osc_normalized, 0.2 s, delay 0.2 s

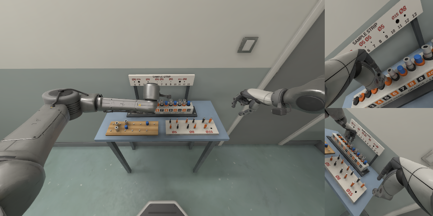R 510 -358 231, 19 7 -98, 92 34 21, 17, tips 15 28 134, 17 73 135, 7 47 80, -11 44 72. L 721 36 120, 24 1 -97, -97 -1 -24, 6, tips 16 -34 134, 17 -65 135, 7 -49 68, -12 -46 60. Base. Head 0 43. Camera 138 -2 594, 72 0 -69, 0 -100 0

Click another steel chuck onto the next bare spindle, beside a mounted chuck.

[0.000, 0.000, 0.000, 0.000, 0.000, 0.000, 0.67, 0.000, 0.000, 0.000, 0.000, 0.000, 0.000, 0.000, 0.000, 0.000, 0.000, 0.000, 0.000, 0.001, 0.000, -0.020, 0.001, -0.006, 0.000, 1.00, 0.000, 0.000, 0.000, 0.000, 0.000, 0.000, 0.000, 0.000, 0.000, 0.000, 0.000, 0.000, 0.000, 0.000, 0.000, 0.000, 0.000]
